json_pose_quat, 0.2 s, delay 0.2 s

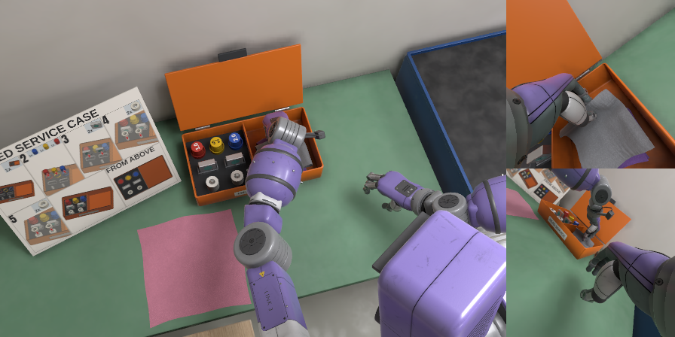R 398 -176 90, 24 8 -97, 91 33 26, 40, tips 15 19 124, 24 74 125, 6 75 125, -10 40 66. L 659 -32 39, -7 1 -100, -99 14 7, 0, tips 15 -41 122, 20 -56 125, 4 -55 125, -13 -52 122. Base. Camera 69 255 1300, 39 -13 -91, -38 -93 -3
{"right": {"position": [0.398, -0.176, 0.090], "rotation": [0.076, 0.567, 0.813, 0.104], "gripper": 0.040, "thumb": [0.015, 0.019, 0.124], "index": [0.024, 0.074, 0.125], "middle": [0.006, 0.075, 0.125], "ring": [-0.010, 0.040, 0.066]}, "left": {"position": [0.659, -0.032, 0.039], "rotation": [0.023, 0.654, -0.756, -0.027], "gripper": 0.000, "thumb": [0.015, -0.041, 0.122], "index": [0.020, -0.056, 0.125], "middle": [0.004, -0.055, 0.125], "ring": [-0.013, -0.052, 0.122]}, "base": [0.000, 0.000, 0.000]}

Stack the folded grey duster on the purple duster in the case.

{"right": {"position": [0.398, -0.176, 0.091]}, "left": {"position": [0.660, -0.031, 0.040], "rotation": [0.022, 0.654, -0.756, -0.026], "thumb": [0.016, -0.046, 0.120], "index": [0.021, -0.052, 0.123], "middle": [0.004, -0.056, 0.124], "ring": [-0.013, -0.056, 0.122]}}
